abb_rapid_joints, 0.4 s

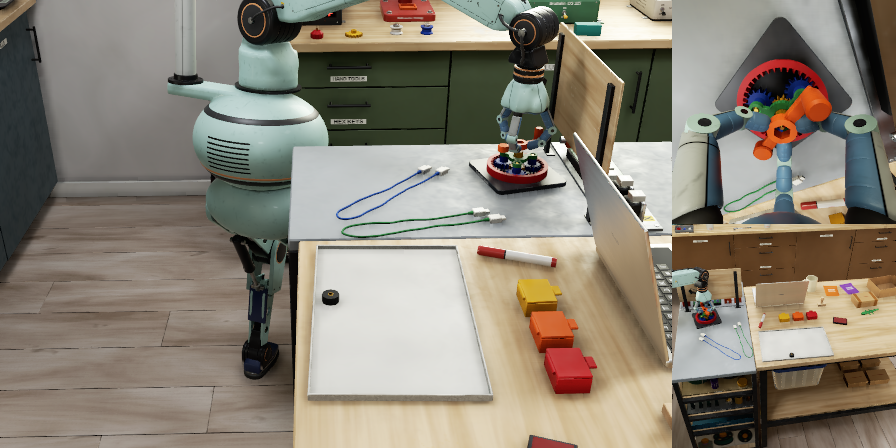R joints 104 62 48 9 73 19, -188 -663 944, 0 1 -100, -59 -80 0, 26, tips 0 -24 132, 18 11 132, -15 9 132. Torso joints 262. Base. Camera -1756 -960 1621, 80 36 -48, 41 -91 0
MoveAbsJ [104.3,61.5,48.0,8.6,73.1,19.4], vmax, fine, tool0;
g_MoveTo 25.8;
Set_thumb [0.0,-24.5,132.1];
Set_index [18.0,11.1,132.1];
Set_middle [-14.6,8.8,132.2];
Set_torso [262.1];
Set_base [0.0,0.0,0.0];

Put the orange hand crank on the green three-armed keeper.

MoveAbsJ [104.2,62.0,48.8,8.7,71.7,19.3], vmax, fine, tool0;
g_MoveTo 11.1;
Set_thumb [0.0,-18.4,128.5];
Set_index [11.9,4.2,127.1];
Set_middle [-11.6,6.8,130.8];
